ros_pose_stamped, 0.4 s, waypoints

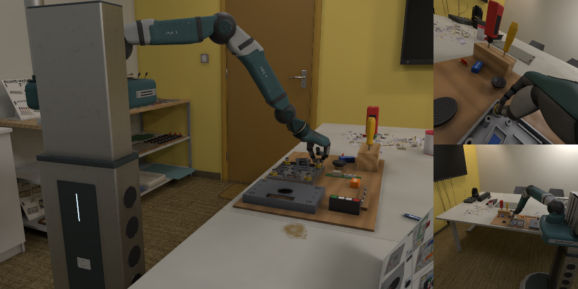R 448 -589 54, 36 0 -93, 11 -99 4, 2, tips 15 34 125, 16 58 126, 7 45 65. Base. Camera -902 -705 416, 91 35 -22, 36 -93 -1
pose: {position: {x: 0.4485, y: -0.5889, z: 0.0538}, orientation: {x: 0.981, y: 0.060, z: 0.183, w: 0.009}}
gripper: {position: 0.0021}
thumb: {thumb_x: 0.0152, thumb_y: 0.0344, thumb_z: 0.1247}
index: {index_x: 0.0157, index_y: 0.0582, index_z: 0.1260}
middle: {middle_x: 0.0068, middle_y: 0.0447, middle_z: 0.0651}
base: {forward: 0.0000, left: 0.0000, turn_left: 0.000}

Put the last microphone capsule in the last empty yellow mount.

pose: {position: {x: 0.4488, y: -0.5887, z: 0.0489}, orientation: {x: 0.981, y: 0.059, z: 0.182, w: 0.010}}
gripper: {position: 0.0000}
thumb: {thumb_x: 0.0160, thumb_y: 0.0417, thumb_z: 0.1222}
index: {index_x: 0.0170, index_y: 0.0503, index_z: 0.1237}
middle: {middle_x: 0.0067, middle_y: 0.0447, middle_z: 0.0649}
